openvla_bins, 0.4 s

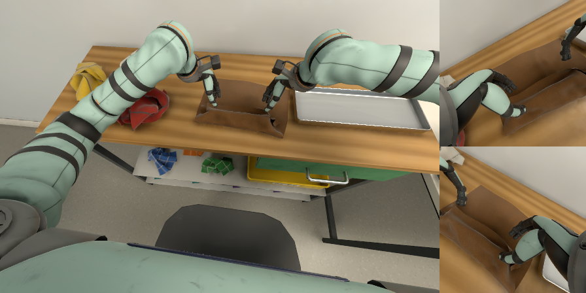R 136 -124 496, -38 61 69, 12 -71 69, 40, tips 13 14 104, 18 66 105, 4 67 105. L -11 -141 510, 35 69 64, -12 71 -69, 38, tips 13 -15 104, 18 -65 105, 3 -66 105. Base. Head 8 55. Camera 1313, -2 -43 -90

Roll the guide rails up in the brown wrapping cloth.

117 118 138 98 126 128 99 128 131 128 128 124 128 128 124 128 140 122 136 98 123 132 75 128 122 128 128 133 128 128 132 128 128 128 128 128 128
